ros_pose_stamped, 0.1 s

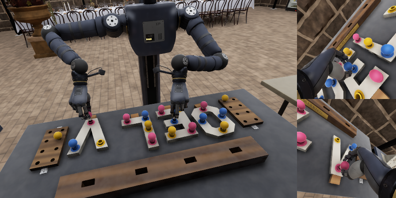R 446 -406 78, 0 0 -100, 99 -17 0, 25, tips 15 27 124, 24 66 126, 6 68 125, -10 42 58, -22 41 52. L 543 -11 77, 0 0 -100, -95 32 0, 26, tips 15 -26 124, 24 -67 125, 6 -67 125, -10 -42 58, -22 -41 53. Base. Camera 1083 -210 553, -81 13 -57, 19 98 -6
right_pose: {position: {x: 0.4460, y: -0.4057, z: 0.0777}, orientation: {x: 0.765, y: 0.644, z: 0.000, w: 0.000}}
right_gripper: {position: 0.0251}
right_thumb: {thumb_x: 0.0150, thumb_y: 0.0269, thumb_z: 0.1241}
right_index: {index_x: 0.0238, index_y: 0.0663, index_z: 0.1255}
right_middle: {middle_x: 0.0060, middle_y: 0.0677, middle_z: 0.1253}
right_ring: {ring_x: -0.0103, ring_y: 0.0422, ring_z: 0.0580}
right_little: {little_x: -0.0217, little_y: 0.0415, little_z: 0.0525}
left_pose: {position: {x: 0.5432, y: -0.0106, z: 0.0774}, orientation: {x: -0.583, y: 0.813, z: -0.001, w: 0.001}}
left_gripper: {position: 0.0256}
left_thumb: {thumb_x: 0.0152, thumb_y: -0.0263, thumb_z: 0.1241}
left_index: {index_x: 0.0237, index_y: -0.0666, index_z: 0.1250}
left_middle: {middle_x: 0.0061, middle_y: -0.0672, middle_z: 0.1250}
left_ring: {ring_x: -0.0097, ring_y: -0.0424, ring_z: 0.0584}
left_little: {little_x: -0.0216, little_y: -0.0408, little_z: 0.0527}
base: {forward: 0.0000, left: 0.0000, turn_left: 0.000}

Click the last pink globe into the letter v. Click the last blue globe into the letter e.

right_pose: {position: {x: 0.4456, y: -0.4050, z: 0.0685}, orientation: {x: 0.765, y: 0.644, z: 0.000, w: 0.000}}
right_gripper: {position: 0.0101}
right_thumb: {thumb_x: 0.0160, thumb_y: 0.0359, thumb_z: 0.1221}
right_index: {index_x: 0.0227, index_y: 0.0606, index_z: 0.1243}
right_middle: {middle_x: 0.0060, middle_y: 0.0630, middle_z: 0.1241}
right_ring: {ring_x: -0.0103, ring_y: 0.0430, ring_z: 0.0565}
right_little: {little_x: -0.0212, little_y: 0.0416, little_z: 0.0522}
left_pose: {position: {x: 0.5433, y: -0.0108, z: 0.0683}, orientation: {x: -0.583, y: 0.813, z: -0.001, w: 0.001}}
left_gripper: {position: 0.0108}
left_thumb: {thumb_x: 0.0162, thumb_y: -0.0383, thumb_z: 0.1211}
left_index: {index_x: 0.0226, index_y: -0.0606, index_z: 0.1240}
left_middle: {middle_x: 0.0061, middle_y: -0.0617, middle_z: 0.1231}
left_ring: {ring_x: -0.0098, ring_y: -0.0429, ring_z: 0.0563}
left_little: {little_x: -0.0216, little_y: -0.0418, little_z: 0.0507}
base: {forward: -0.0001, left: 0.0000, turn_left: 0.000}
